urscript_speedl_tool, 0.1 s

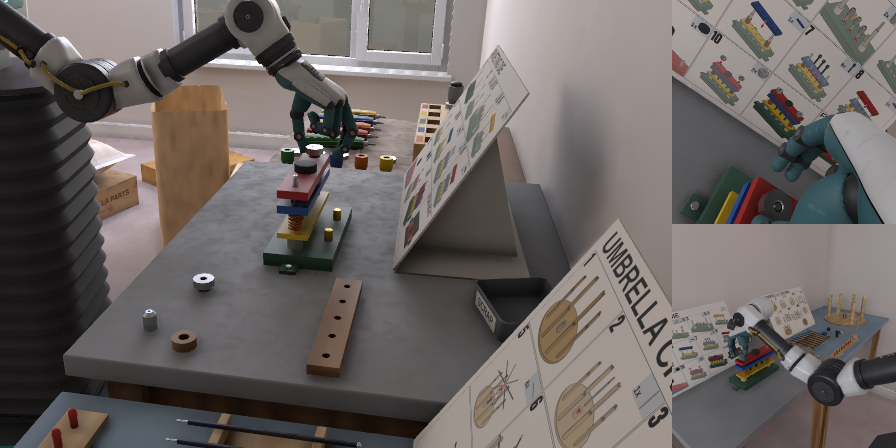R -14 303 1005, 0 100 0, 99 0 -16, 39, tips 20 19 124, 24 73 126, 7 73 126, -10 40 66, -21 39 60. Base. Camera 1232, 1 40 92, 100 -3 0

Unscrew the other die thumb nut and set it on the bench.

speedl(in_tool([-0.037, 0.077, 0.000, 0.00, 0.00, 0.00]), a=5)
rq_move(154)
set_thumb([-0.018, 0.006, 0.002])
set_index([0.000, 0.000, 0.000])
set_middle([0.000, 0.000, 0.000])
set_ring([0.000, 0.000, 0.000])
set_little([0.000, 0.000, 0.000])
set_base([-0.003, 0.001, -0.01])
